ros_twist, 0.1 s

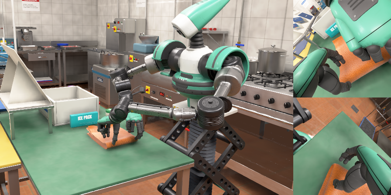R 366 -32 44, 1 -16 -99, -7 99 -16, 51, tips 15 14 124, 24 80 126, 6 80 125, -10 40 66, -21 39 59. L 487 -28 44, 1 -15 -99, -5 99 -15, 50, tips 15 -14 124, 24 -80 125, 6 -80 125, -10 -40 66, -22 -39 59. Base. Camera 1044 1118 548, -53 -82 -24, -84 54 3

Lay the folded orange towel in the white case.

right_twist: {linear: {x: -0.005, y: -0.001, z: -0.066}, angular: {x: -0.03, y: -0.01, z: 0.03}}
right_gripper: {position: 0.051}
right_thumb: {thumb_x: 0.000, thumb_y: 0.000, thumb_z: 0.000}
right_index: {index_x: 0.000, index_y: 0.000, index_z: 0.000}
right_middle: {middle_x: 0.000, middle_y: 0.000, middle_z: 0.000}
right_ring: {ring_x: 0.000, ring_y: 0.000, ring_z: 0.000}
right_little: {little_x: 0.000, little_y: 0.000, little_z: 0.000}
left_twist: {linear: {x: -0.005, y: -0.002, z: -0.069}, angular: {x: -0.02, y: -0.01, z: 0.03}}
left_gripper: {position: 0.050}
left_thumb: {thumb_x: 0.000, thumb_y: 0.000, thumb_z: 0.000}
left_index: {index_x: 0.000, index_y: 0.000, index_z: 0.000}
left_middle: {middle_x: 0.000, middle_y: 0.000, middle_z: 0.000}
left_ring: {ring_x: 0.000, ring_y: 0.000, ring_z: 0.000}
left_little: {little_x: 0.000, little_y: 0.000, little_z: 0.000}
cmd_vel: {linear: {x: 0.000, y: 0.000}, angular: {z: 0.00}}
